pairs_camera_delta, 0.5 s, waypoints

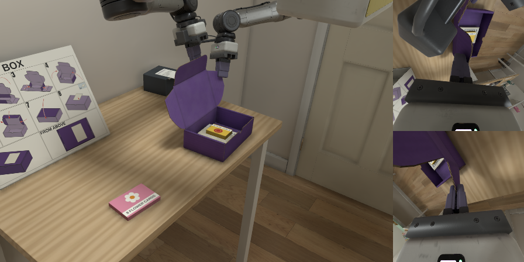R 87 -197 1219, -8 99 9, -49 -12 86, 2. L -3 -231 1124, 23 92 32, 78 2 -62, 0. Base. Camera 1408, 5 -86 -51

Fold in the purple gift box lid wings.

R: position x=-1 y=+0 z=+1 rotation rx=-0.2 ry=+0.4 rz=+0.2 grip=+2 | L: position x=+33 y=+41 z=-5 rotation rx=-0.2 ry=+0.3 rz=-0.1 | base forward=+0 left=+0 turn_left=+0.0
